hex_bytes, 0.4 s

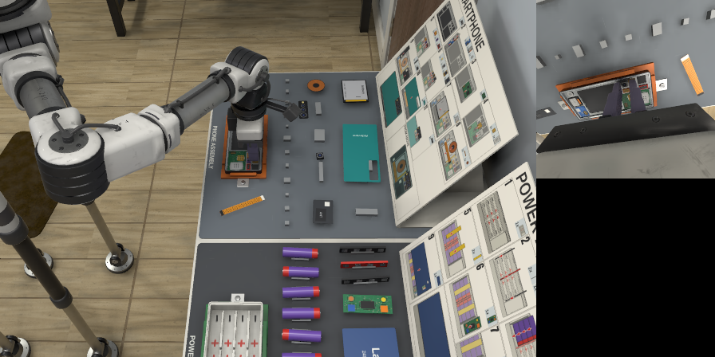R -64 909 779, 0 100 -1, -3 -1 -100, 14. Base. Camera 936, -3 79 61, 100 4 0

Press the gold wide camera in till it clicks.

8018007C8800800800DED800800800
